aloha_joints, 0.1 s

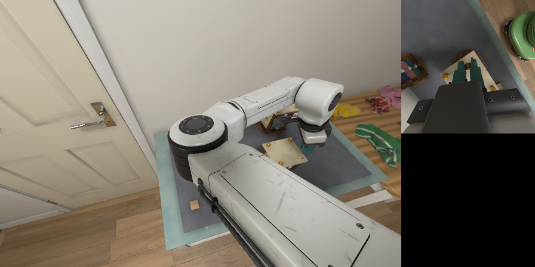R joints -29 72 98 100 -86 -72 44, 695 -250 219, -16 -31 -94, -91 40 2, 12. Torso joints 596. Base. Camera 514 176 679, 58 -15 -80, -26 -97 0
[-0.512, 1.259, 1.702, 1.738, -1.500, -1.255, 0.775, 0.13, 0.596, 0.000, 0.000, 0.000]

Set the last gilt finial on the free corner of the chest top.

[-0.520, 1.233, 1.731, 1.740, -1.504, -1.225, 0.886, 0.00, 0.597, 0.000, 0.000, 0.000]
